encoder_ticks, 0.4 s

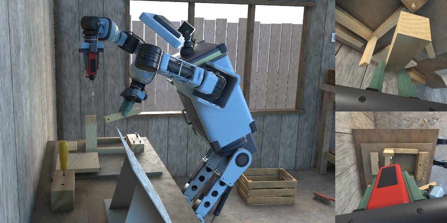R joints 143 9 -92 56 -68 107 -54, 564 -69 1193, -1 -1 -100, -97 -23 1, 42. L joints 140 20 -108 127 77 -95 -44, 435 111 1004, 51 30 -80, -51 86 0, 23. Torso joints 417. Base. Camera 644 1940 1405, -22 -95 -21, -98 22 2
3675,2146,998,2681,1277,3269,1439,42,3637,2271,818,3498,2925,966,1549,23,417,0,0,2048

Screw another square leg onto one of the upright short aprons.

3676,2146,999,2681,1277,3270,1439,30,3608,2154,839,3369,2796,1082,1318,12,418,0,0,2048
